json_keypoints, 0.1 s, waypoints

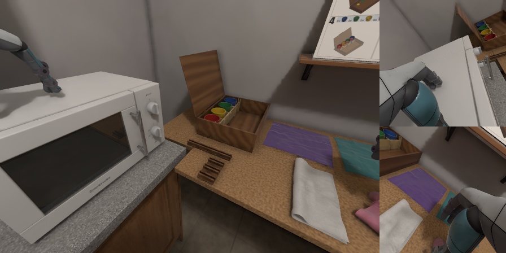R 598 -435 1048, 1 -1 -100, 96 -29 1, 65, tips 21 15 153, 30 100 154, 6 101 154. L 495 428 1213, 0 0 -100, -100 0 0, 119, tips 21 14 152, 30 -130 154, 6 -130 154. Base. Head 10 32. Camera 248 15 1326, 84 14 -52, 17 -99 0
{"right": {"points": [597.6, -434.0, 1167.6, 557.4, -422.5, 1047.3, 639.0, -446.9, 1047.9], "thumb": [21.3, 15.0, 153.2], "index": [30.0, 100.1, 154.3], "middle": [5.7, 101.1, 154.3]}, "left": {"points": [494.9, 427.8, 1333.0, 425.3, 427.8, 1213.0, 564.3, 427.8, 1213.0], "thumb": [21.4, 13.5, 151.9], "index": [29.9, -129.6, 153.6], "middle": [5.8, -130.1, 154.5]}, "base": [0.0, 0.0, 0.000], "head": [0.170, 0.551]}

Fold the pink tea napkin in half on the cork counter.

{"right": {"points": [597.9, -434.1, 1166.6, 556.8, -422.3, 1046.6, 638.6, -446.7, 1046.6], "thumb": [21.4, 14.8, 153.2], "index": [30.0, 100.3, 154.3], "middle": [5.8, 101.3, 154.2]}, "base": [-2.2, -9.7, -0.012], "head": [0.151, 0.549]}
